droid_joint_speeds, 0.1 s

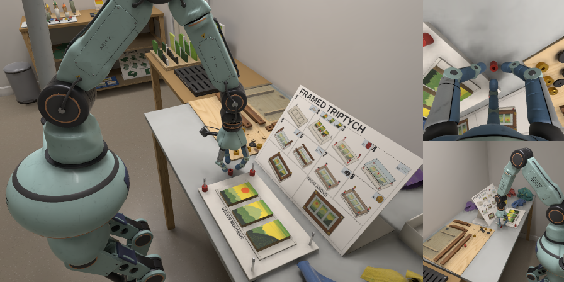R joints 18 30 118 6 24 -42, 388 -132 842, 0 0 -100, 94 34 0, 32, tips 0 -24 147, 21 12 146, -21 12 146. Torso joints 275. Base. Camera 22 -776 1478, 34 73 -59, 91 -42 -1

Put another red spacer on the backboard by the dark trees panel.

[0.01, 0.07, -0.02, 0.01, -0.04, -0.02, 0.77, 0.000, 0.000, 0.000, 0.000, 0.000, 0.000, 0.000, 0.000, 0.000, 0.000, 0.000, 0.000, 0.00]
